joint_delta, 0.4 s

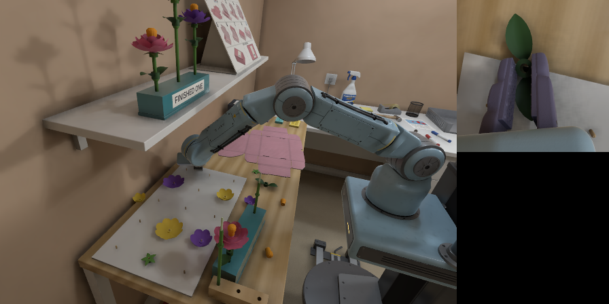R joints -18 63 -10 72 146 -59 133, 731 19 17, 27 -66 -71, -93 -38 0, 15. Torso joints 480. Base. Camera 390 753 535, 25 -83 -50, -95 -32 6

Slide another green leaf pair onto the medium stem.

R501486502503505491493499
